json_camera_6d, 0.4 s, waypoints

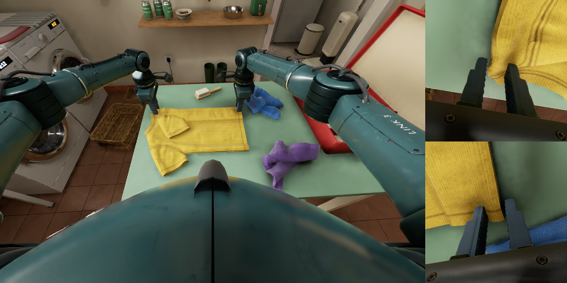R 112 -149 687, 0 58 82, -6 -81 58, 22. L -242 -137 676, -1 58 81, 4 81 -58, 22. Base. Head 0 54. Camera 496, 0 -58 -81
{"right": {"position": [0.112, -0.149, 0.687], "rotation": [-0.998, 0.048, -0.031, -0.057, -0.814, 0.578], "gripper": 0.022}, "left": {"position": [-0.242, -0.137, 0.676], "rotation": [0.999, -0.031, 0.031, 0.043, 0.813, -0.581], "gripper": 0.022}, "base": [0.000, 0.000, 0.000], "head": [0.001, 0.949]}

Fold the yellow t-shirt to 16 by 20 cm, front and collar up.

{"right": {"position": [0.112, -0.163, 0.664], "rotation": [-0.998, 0.048, -0.031, -0.057, -0.814, 0.578], "gripper": 0.027}, "left": {"position": [-0.241, -0.150, 0.654], "rotation": [0.999, -0.033, 0.043, 0.052, 0.818, -0.573], "gripper": 0.027}, "base": [0.000, 0.000, 0.000], "head": [0.004, 0.949]}
